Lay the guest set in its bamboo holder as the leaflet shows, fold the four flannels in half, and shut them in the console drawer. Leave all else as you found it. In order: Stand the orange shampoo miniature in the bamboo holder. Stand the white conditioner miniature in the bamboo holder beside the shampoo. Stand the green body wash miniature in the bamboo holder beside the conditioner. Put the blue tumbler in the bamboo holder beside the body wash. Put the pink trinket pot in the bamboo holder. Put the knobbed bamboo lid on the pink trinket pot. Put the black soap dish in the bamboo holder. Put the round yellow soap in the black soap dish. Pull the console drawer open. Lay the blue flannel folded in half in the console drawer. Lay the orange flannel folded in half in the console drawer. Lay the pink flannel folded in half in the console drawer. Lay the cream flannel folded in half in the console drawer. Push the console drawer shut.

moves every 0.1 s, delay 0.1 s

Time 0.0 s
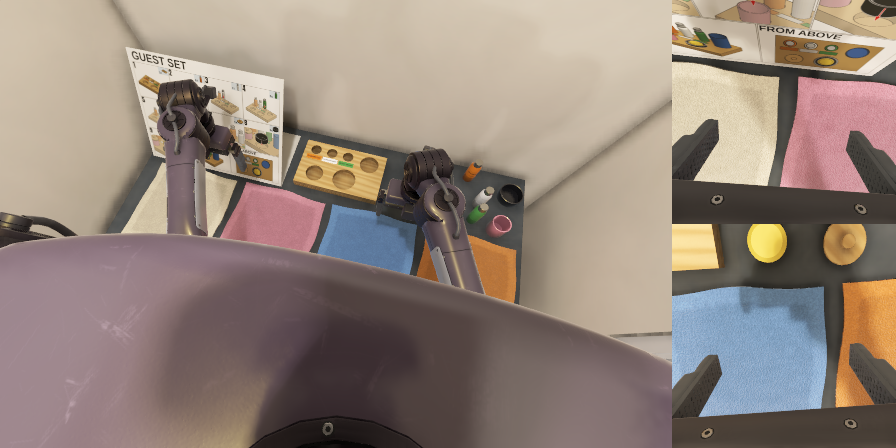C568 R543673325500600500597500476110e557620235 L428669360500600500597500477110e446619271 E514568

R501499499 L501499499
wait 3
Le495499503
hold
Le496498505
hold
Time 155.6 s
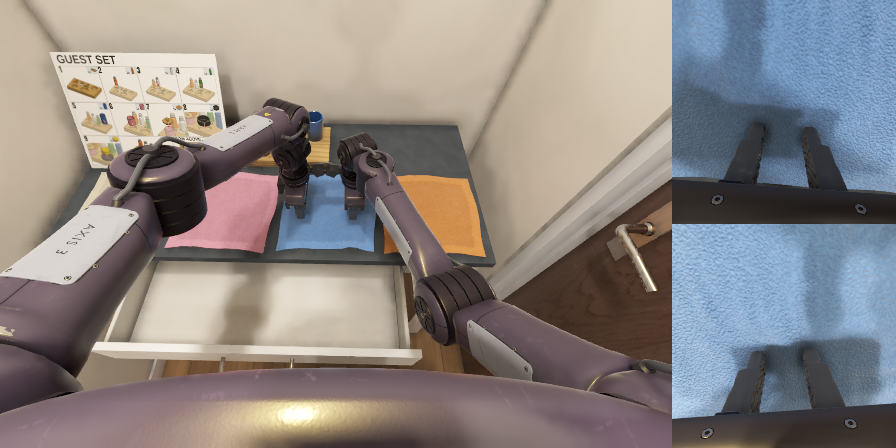C557 R512670369500600500502500600027e544605284 L478670369500600500498500400027e449572307 E500557

R501502498500500500493 L499501497500500500493
hold
R501503498500500500494 L499501498500499500493
hold
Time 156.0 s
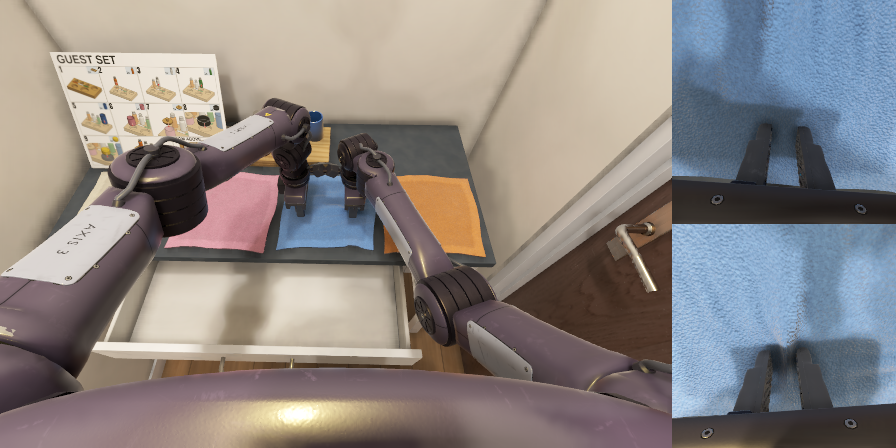C557 R512670369500600500502500600015e544605284 L478670369500600500498500400015e450572307 E500557

R501502498499500500492 L499501497500500500493
R501502498499500500492 L499501497500500500493
L500501497500500500495
hold
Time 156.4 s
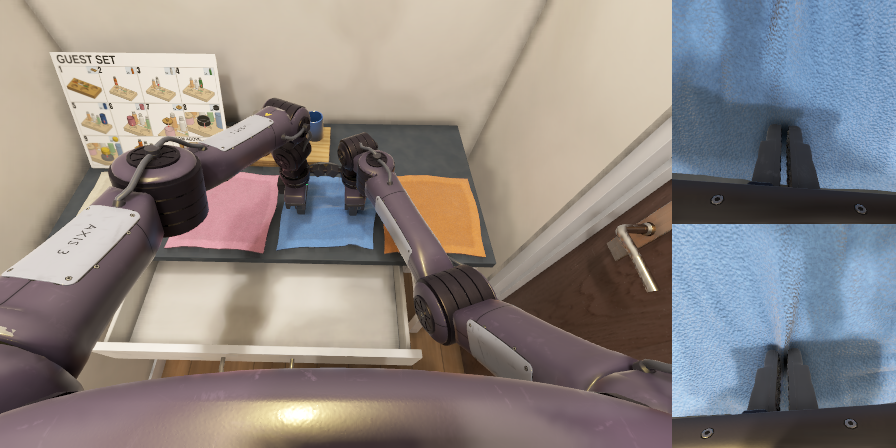C557 R512670369500600500502500600006e544605284 L478670369500600500498500400000e450572307 E500557

R501503498
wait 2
L500502497
hold
L500501497
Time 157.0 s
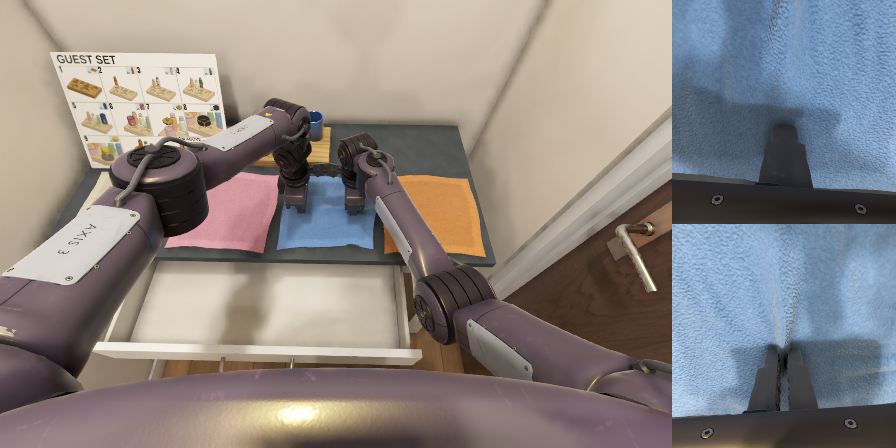C557 R512670369500600500502500600006e544605284 L478670369500600500498500400000e450572307 E500557

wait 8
R501504498
hold
R501503498
L500502497
hold
hold
L500501497
hold
hold
hold
hold
L500502497
hold
R501504498 L500501497
hold
hold
R501503498
L500502497
hold
hold
L500501497
hold
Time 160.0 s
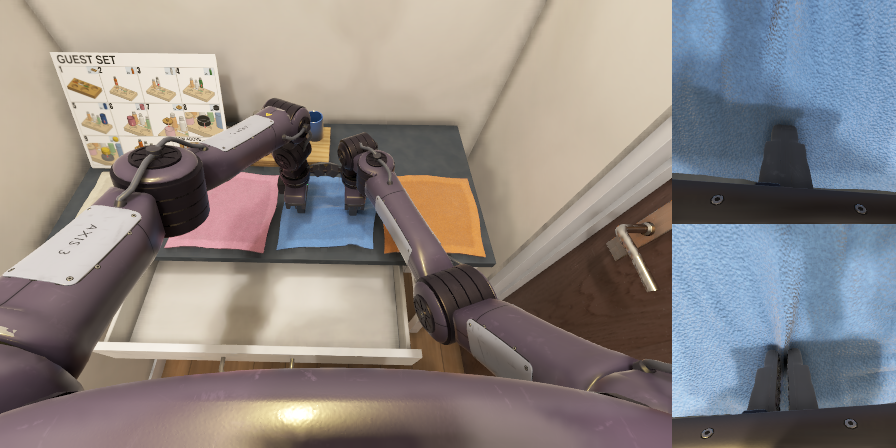C557 R512670369500600500502500600006e544605284 L478670369500600500498500400000e450572307 E500557

R501504498
hold
R501503498 L500502497
hold
hold
hold
L500501497
R501504498
hold
hold
R501503498 L500502497
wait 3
L500497498
L500495498
L500494497
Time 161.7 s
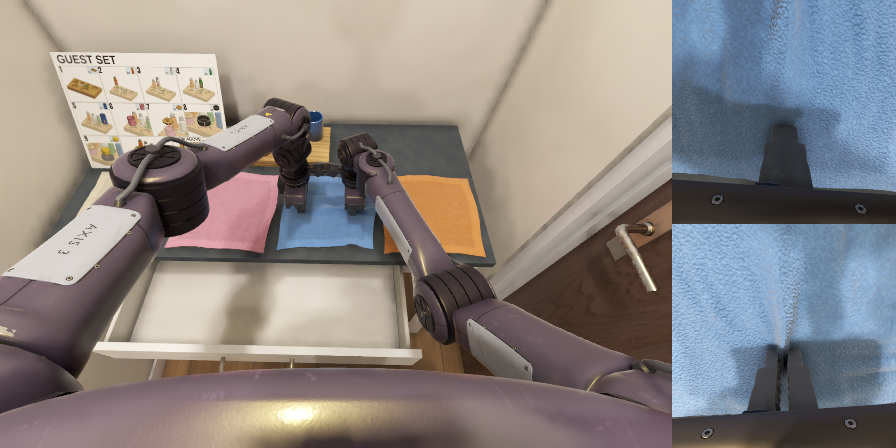C557 R512670369500600500502500600006e544605284 L478670369500600500498500400000e450572307 E500557

L500493497500500500540
L500495498501500500540
L501498498501500500540
L500499498500500500540
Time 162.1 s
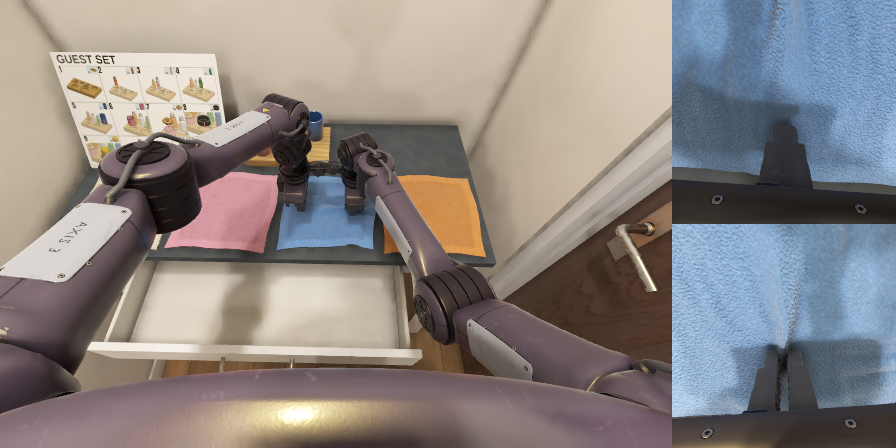C557 R512670369500600500502500600006e544605284 L478668369500600500498500400000e447571307 E500557

L500499498500500500540
L500499498500500500540
L500499498500500500531
L500499498
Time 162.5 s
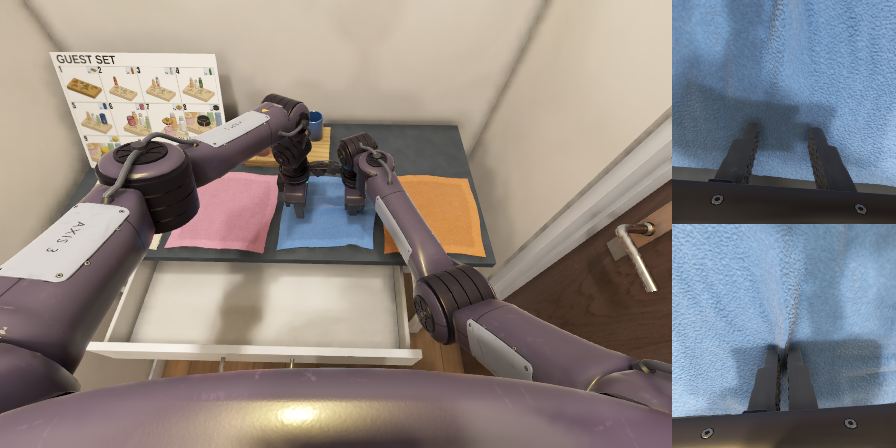C557 R512670369500600500502500600006e544605284 L478668369500600500498500400049e447571307 E500557

hold
hold
hold
L500501498
L500503498
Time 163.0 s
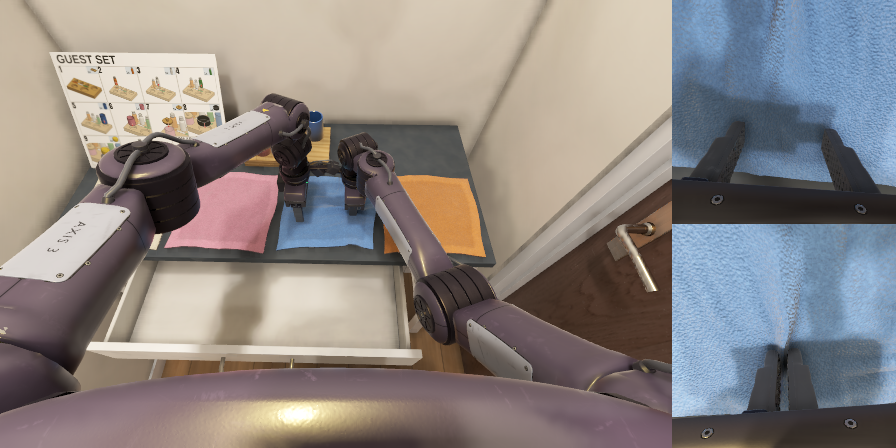C557 R512670369500600500502500600006e544605284 L478668369500600500498500400066e447571307 E500557

L500504498
L500503498
hold
L500500497
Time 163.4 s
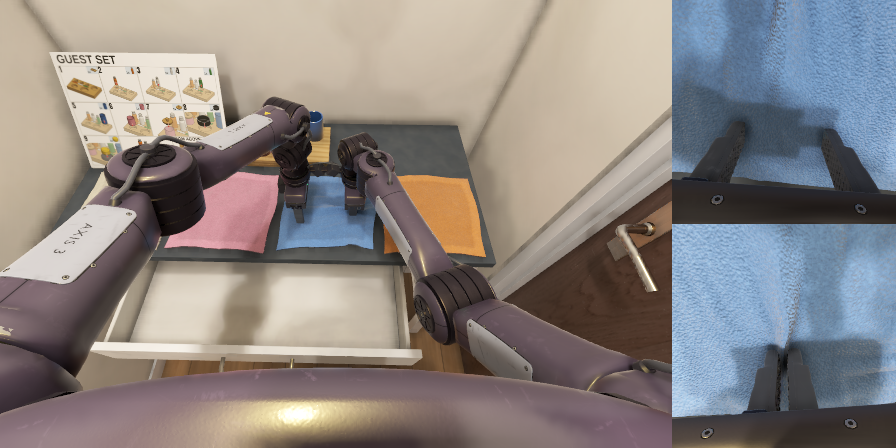C557 R512670369500600500502500600006e544605284 L478670369500600500498500400066e449572307 E500557

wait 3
L499500498
L499501498
L500501498
L500501498
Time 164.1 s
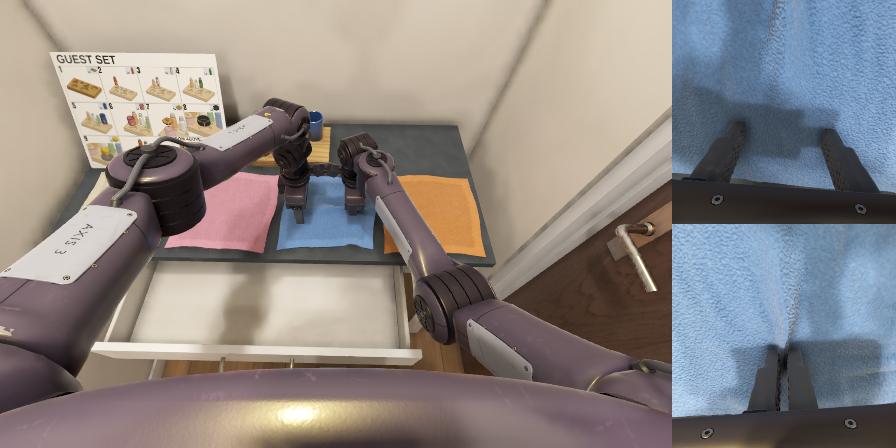C557 R512670369500600500502500600006e544605284 L478670369500600500498500400066e449572307 E500557

hold
L500502498
hold
L500501498500500500494
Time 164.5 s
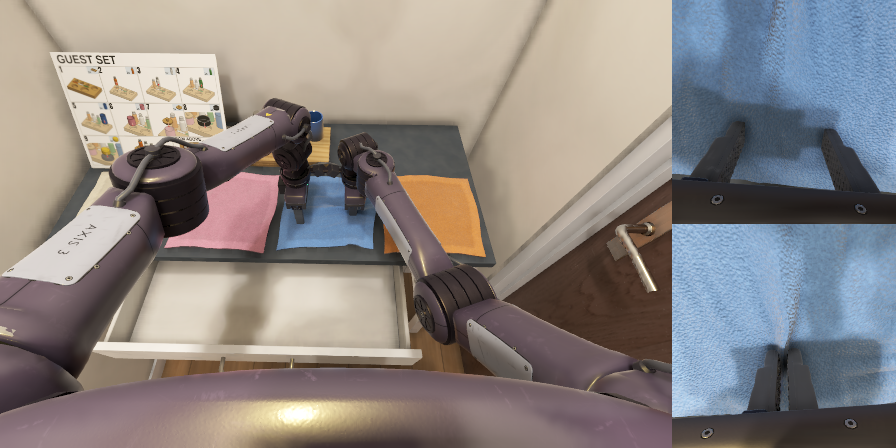C557 R512670369500600500502500600006e544605284 L478670369500600500498500400066e450572307 E500557

L500502498
hold
hold
L499502497500500500493
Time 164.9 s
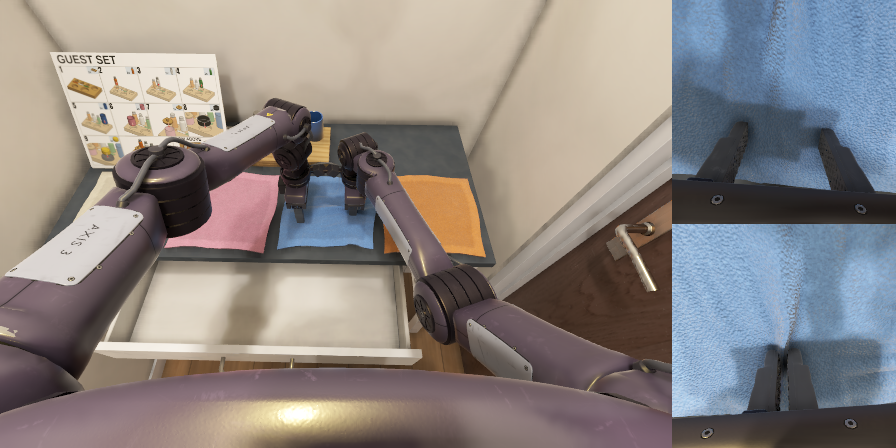C557 R512670369500600500502500600006e544605284 L478670369500600500498500400061e451572307 E500557

hold
L500502498500500500494
hold
L500502497501500500493
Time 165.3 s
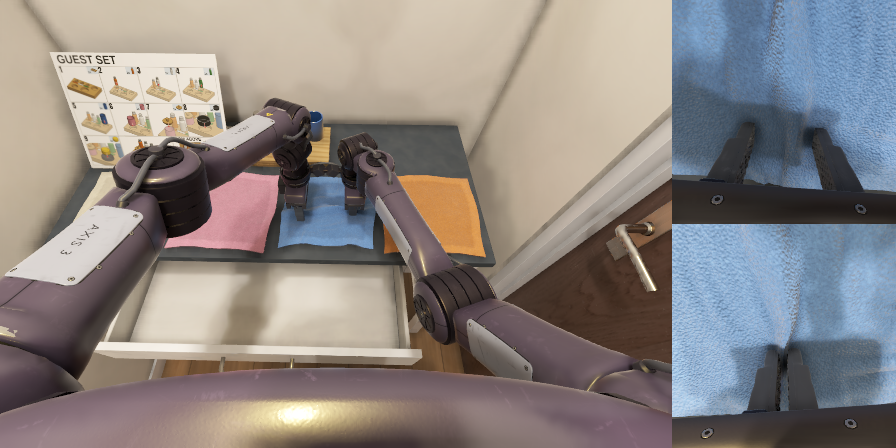C557 R512670369500600500502500600006e544605284 L478670370500600500498500400049e451572307 E500557

hold
L499502497500500500493
hold
L499502498500500500493
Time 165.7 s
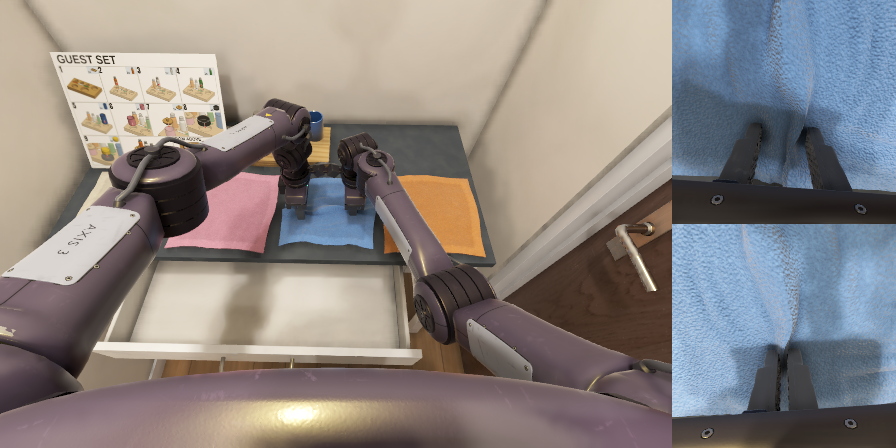C557 R512670369500600500502500600006e544605284 L478670369500600500498500400037e450572307 E500557

hold
L499502498500500500493
hold
L499503498500500500494
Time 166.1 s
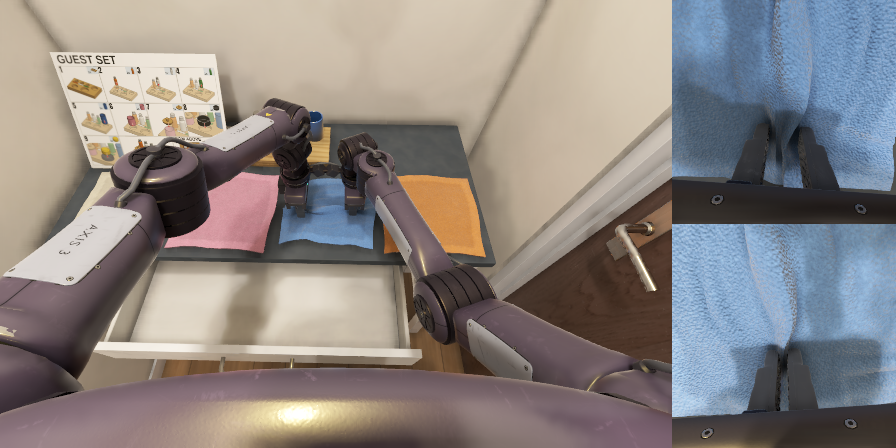C557 R512670369500600500502500600006e543605284 L478670369500600500498500400025e450572307 E500557

hold
L499502497501500501493
hold
L499502497500500500493
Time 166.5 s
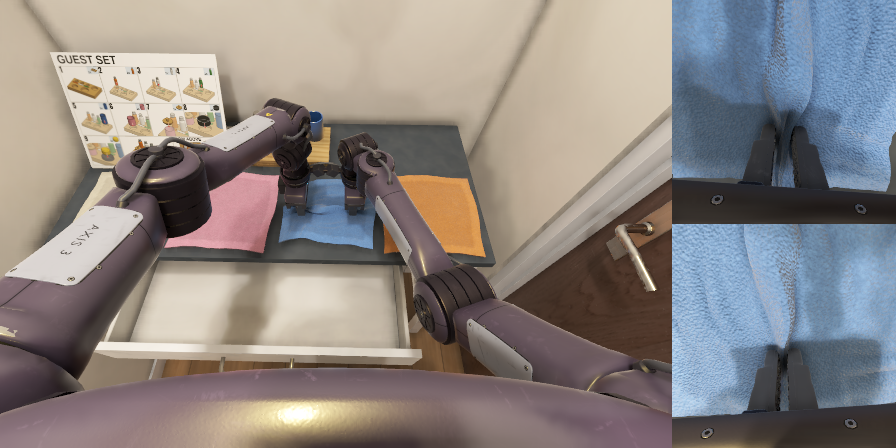C557 R512670369500600500502500600006e543605284 L478670370500600500498500400014e450572307 E500557

L499503497500500500493
L499503497
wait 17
L499504497
L499503497
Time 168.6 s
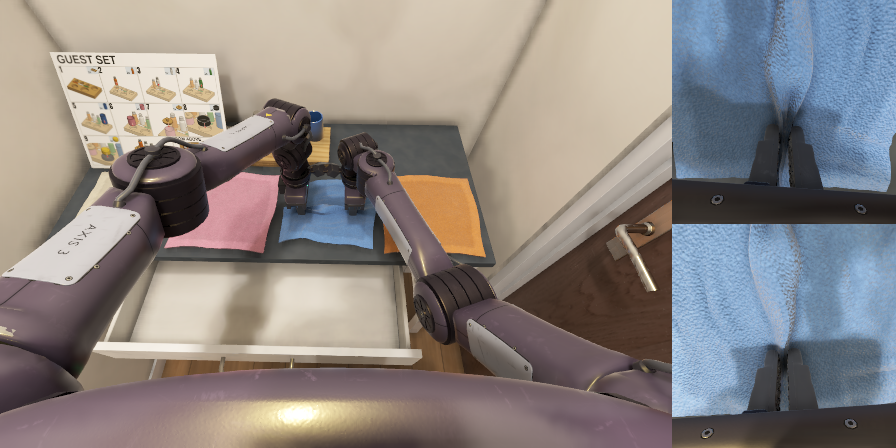C557 R512670369500600500502500600006e543605284 L478670369500600500498500400008e450572307 E500557

hold
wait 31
R501500498 L499500497
R501495498 L499496497
R501490497 L499491497
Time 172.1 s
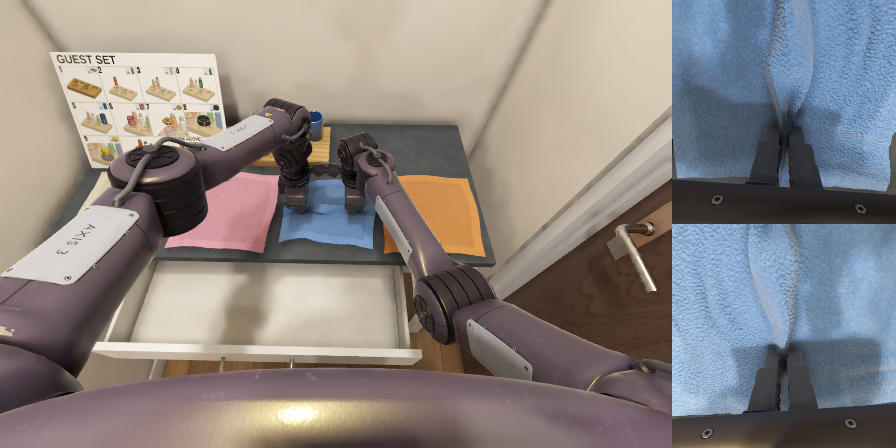C558 R512670369500600500502500600006e543605284 L478670369500600500498500400008e449572307 E500557

R500484497 L499486496
R500481497 L499483496
R500480498 L499482497500500500500
R500481498 L500482498
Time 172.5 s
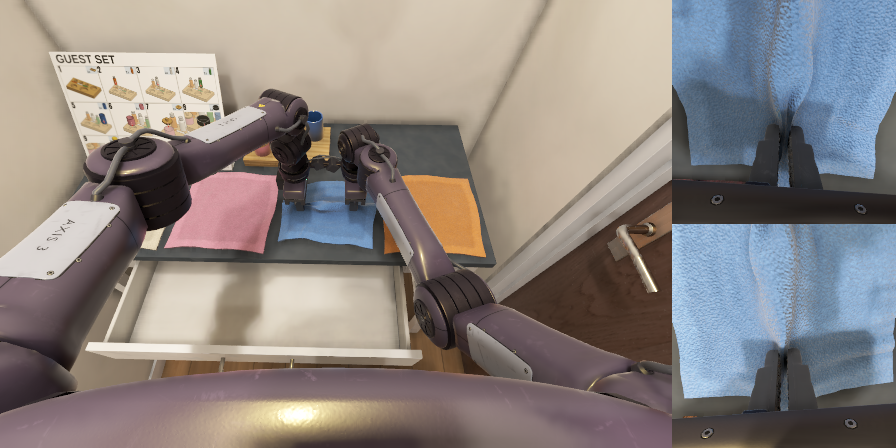C558 R512663368500600500502500600006e544606282 L478664368500600500498500400008e444570307 E500557

R501481499 L500483498
R501481499 L500483497
R500481498 L500482497
R500481497 L500483497
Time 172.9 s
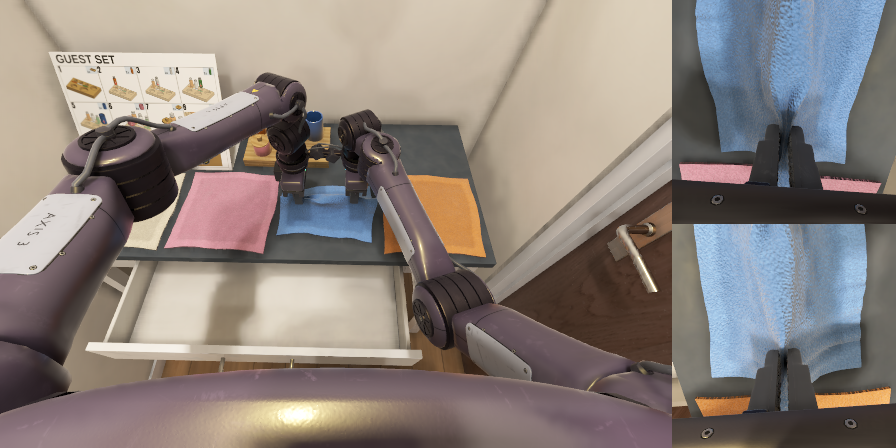C558 R512655368500600500502500600006e543606282 L478657368500600500498500400008e441567308 E500557

R501480498 L499483498
R501482499 L500484497
R500484499 L500485497
R501487498 L500488498e502490502
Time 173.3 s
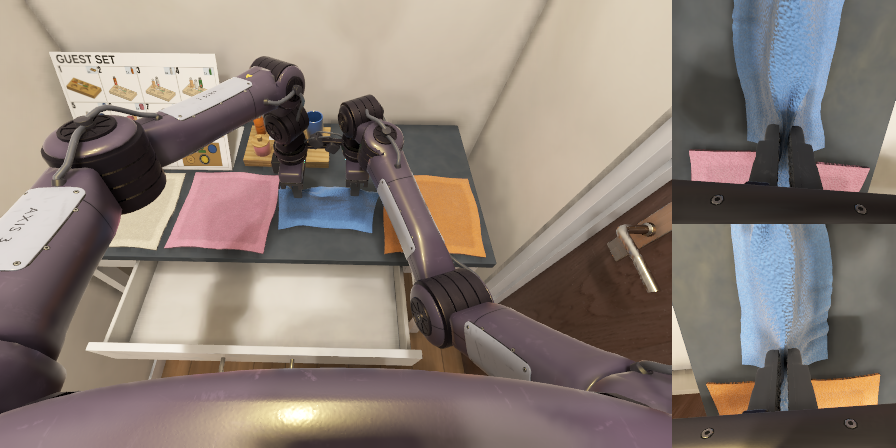C558 R512647368500600500502500600006e542606283 L478650368500600500498500400008e438563308 E500557

R501490498 L500491499e504490502
R501494498 L500495498e504495501
hold
hold
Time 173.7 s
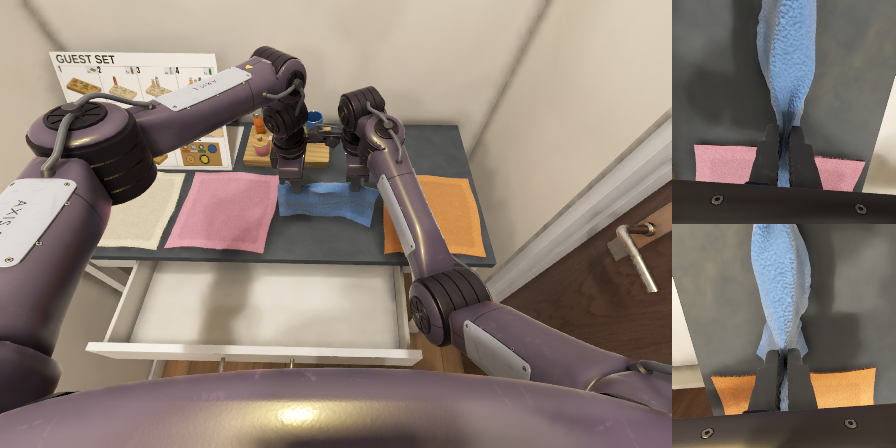C558 R512643367500600500502500600006e542605283 L478647368500600500498500400008e437560309 E500557

R500500499
hold
L500499498
hold
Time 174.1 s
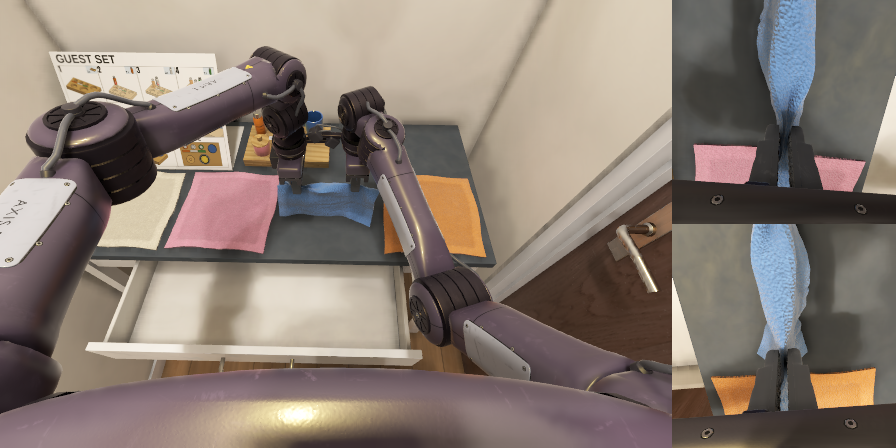C558 R512643367500600500502500600006e542605283 L478647368500600500498500400008e437560309 E500557

L500500499
hold
hold
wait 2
R501499493 L501498493
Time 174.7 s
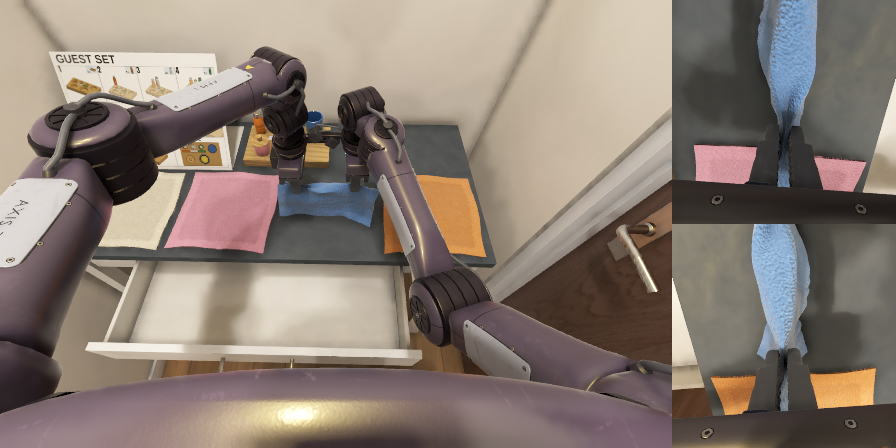C558 R512643367500600500502500600006e542605283 L478647368500600500498500400008e438560309 E500557

R502498487 L501497487
R502498481 L501497481e488495499
R502498477 L502497476e486491499
R503498474 L502497473e485492498
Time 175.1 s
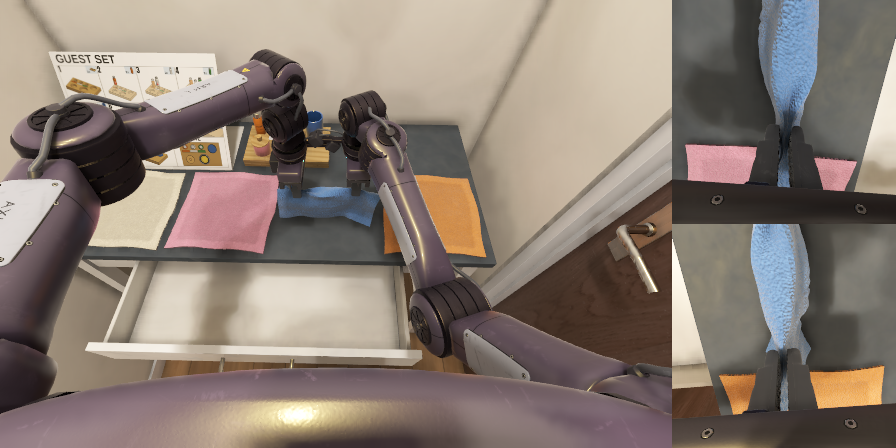C558 R513643363500600500502500600006e542608279 L478646363500600500498500400008e433559308 E500557

R503499472e509513483 L503497471e485491497
R502499472e512512483 L503497471e487490498
R503499472 L502498472e489490498
R502499472 L502499472e491490498
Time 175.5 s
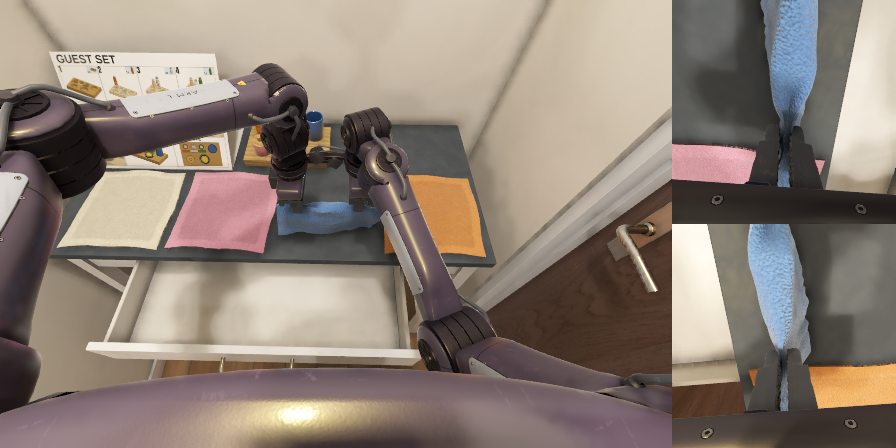C558 R514643351500600500502500600006e546615270 L480645352500600500498500400008e425555307 E500557

R502501472 L502499471e491491497
R502501472 L502500471500499500500e492491497
R502502471500499500500 L501502471e494496499
R502504472 L501504472
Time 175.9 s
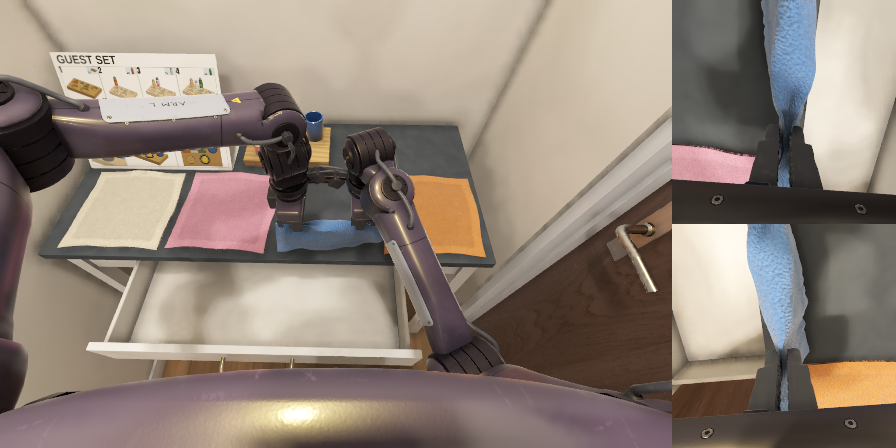C557 R515643339500600500502500600006e549619261 L480646339500600500499500400008e420550306 E500557

R502507474 L501507473
R501512477 L501513476
R501518481 L501518481
R501523486 L500523487
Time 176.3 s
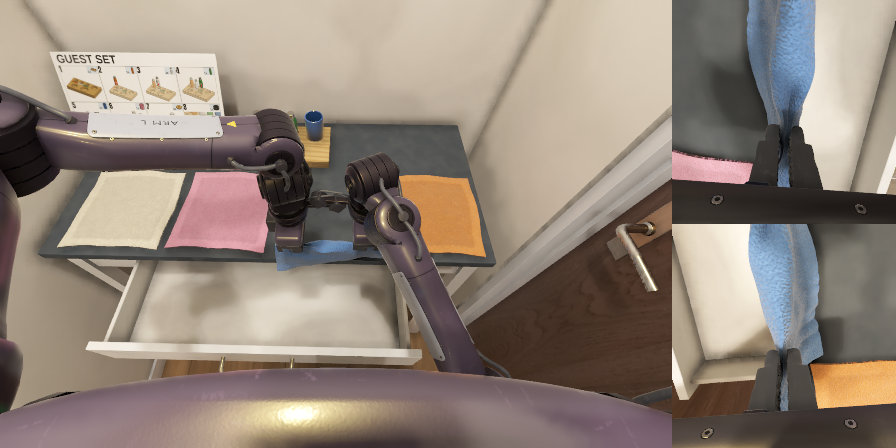C557 R515646328500600500501500600006e553622251 L481649328500600500499500400008e417552305 E500557

R501525491 L500525492
R501524495 L500524495
R501522496 L500522496
R501518497 L500518497
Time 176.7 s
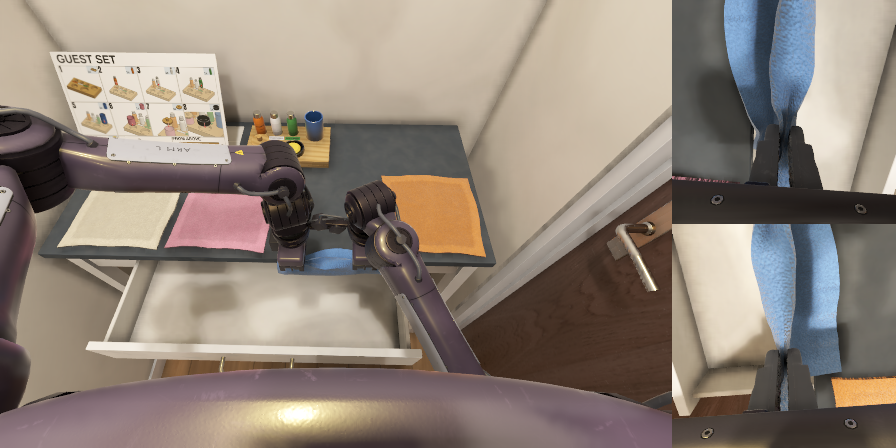C557 R516657324500600500501500600006e556623245 L481660324500600500499500400008e418558305 E500557

R501513498 L500513498
R501506499 L500506499
hold
L500499499
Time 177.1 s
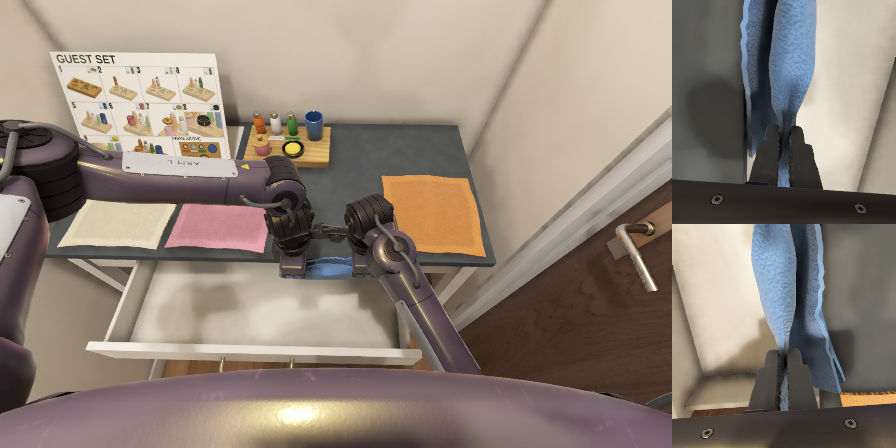C557 R516663323500600500501500600006e556623243 L481666324500600500499500400008e419562304 E500557

R500499499
hold
hold
hold
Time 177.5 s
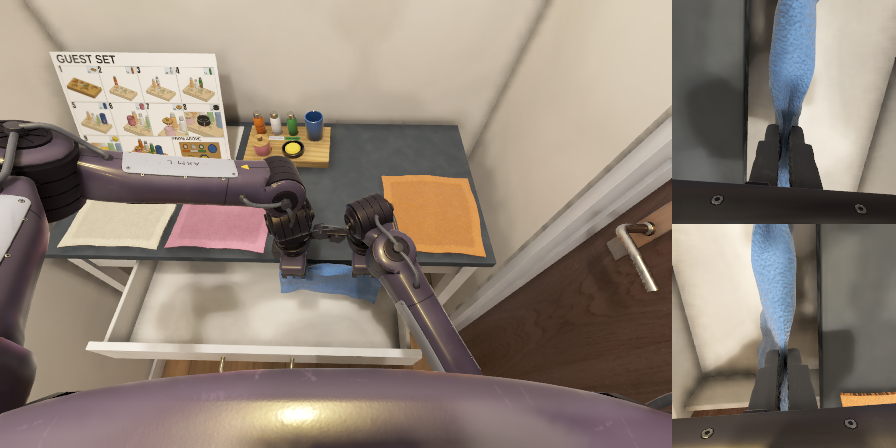C557 R516663323500600500501500600006e556623243 L481666324500600500499500400008e419562304 E500557

L500499500
hold
hold
hold
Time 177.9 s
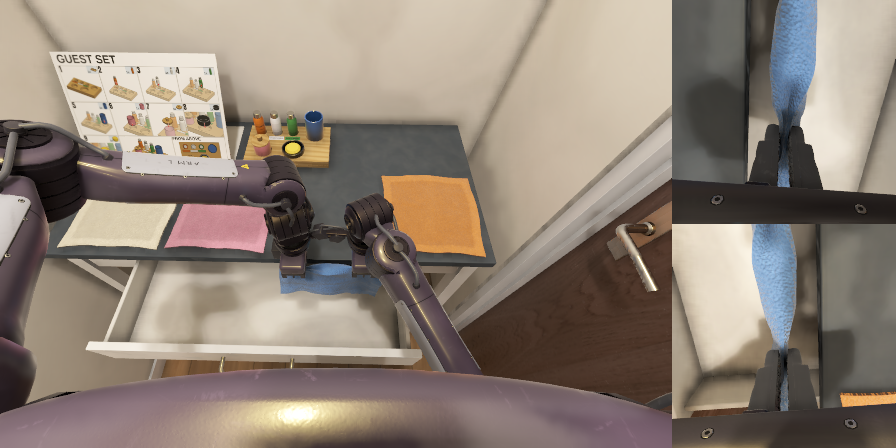C557 R516663323500600500501500600006e556623243 L481666324500600500499500400008e419562304 E500557

hold
hold
hold
hold
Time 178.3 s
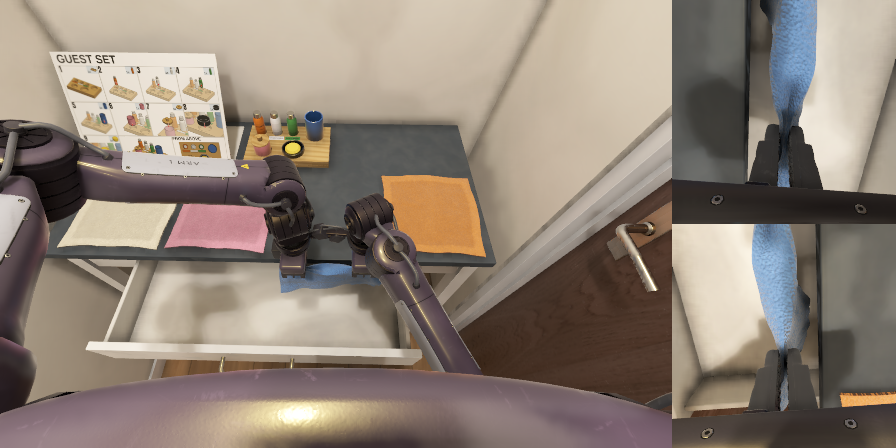C557 R516663323500600500501500600006e556623243 L481666324500600500499500400008e419562304 E500557

hold
hold
hold
hold
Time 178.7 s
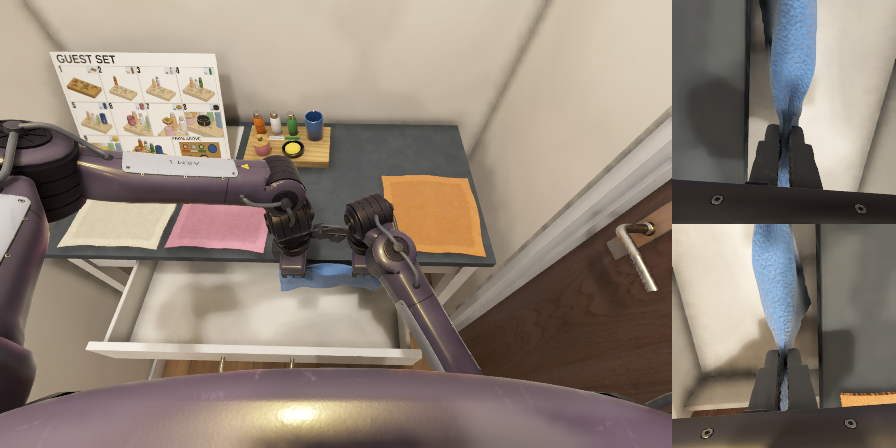C557 R516663323500600500501500600006e556623243 L481666324500600500499500400008e419562304 E500557

hold
hold
hold
hold
